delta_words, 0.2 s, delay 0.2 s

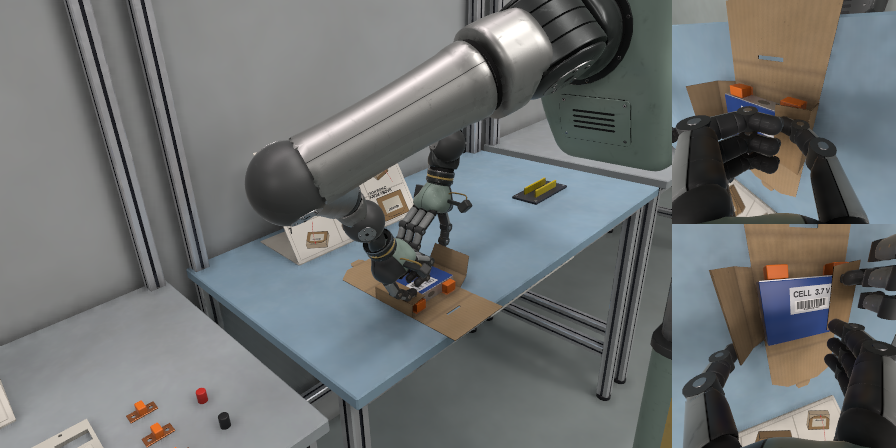R 150 571 1058, -25 94 -22, -72 -33 -61, 102, tips 0 -61 146, 23 58 147, 0 59 147, -23 57 147. L 102 602 931, 38 87 32, -66 50 -56, 0, tips 0 0 145, 23 -11 108, 0 -12 109, -23 -11 108. Base. Camera 649, -4 42 90, 100 9 0

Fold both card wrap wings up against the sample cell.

R left 21 down 10 near 19 tipaway 2 tipright 2 close 38t500527501i500483500m500483500r500483500 L down 1t500501500i500500500m500499500r500500500 B500500500
